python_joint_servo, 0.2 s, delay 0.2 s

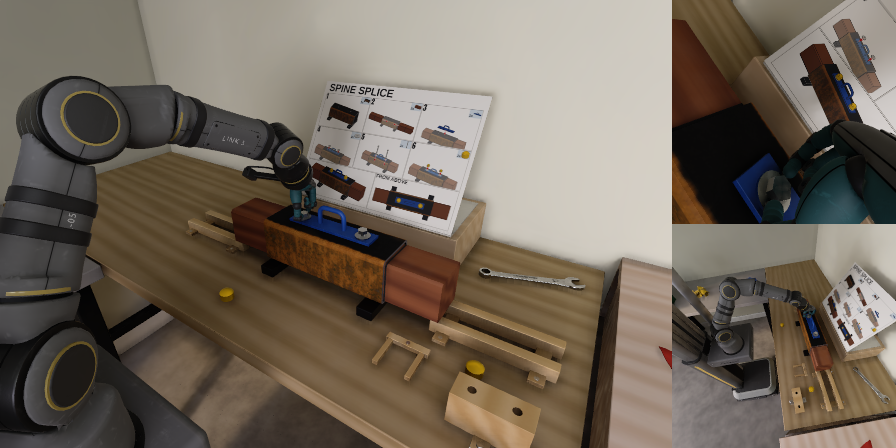R joints -29 30 -32 89 37 33 -33, 595 70 951, -3 -1 -100, 97 22 -3, 13, tips 14 21 90, 14 57 92, 6 36 57. Torso joints 510. Base. Camera 17 -418 1348, 72 50 -48, 57 -82 -2
arm.servo_j([-0.505, 0.526, -0.557, 1.560, 0.649, 0.581, -0.584])
arm.gripper.move(0.013)
arm.move_thumb(0.014, 0.021, 0.090)
arm.move_index(0.014, 0.057, 0.092)
arm.move_middle(0.006, 0.036, 0.057)
torso.move(0.510)
base.move(0.000, 0.000, 0.000)

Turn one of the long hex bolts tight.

arm.servo_j([-0.088, 0.674, -0.214, 1.258, 0.825, 1.034, -1.437])
arm.gripper.move(0.014)
arm.move_middle(0.006, 0.037, 0.061)
